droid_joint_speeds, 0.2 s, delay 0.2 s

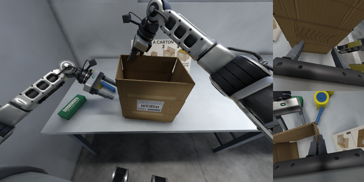R joints 83 -3 -58 57 -101 85 -41, 538 121 266, 8 51 -86, 99 8 13, 3. L joints 26 52 -23 100 -72 75 -64, 434 188 145, 8 -83 -55, -100 -10 0, 80. Torso joints 385. Base. Head 10 46. Camera 119 14 490, 69 12 -72, 18 -98 0

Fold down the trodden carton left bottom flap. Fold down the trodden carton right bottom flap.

[0.10, 0.13, 0.10, 0.14, 0.11, 0.15, 0.07, 0.28, 0.94, -0.17, -0.35, -0.53, 0.09, 0.77, 1.04, 0.00, 0.000, 0.000, 0.000, 0.00, 0.00, 0.00]
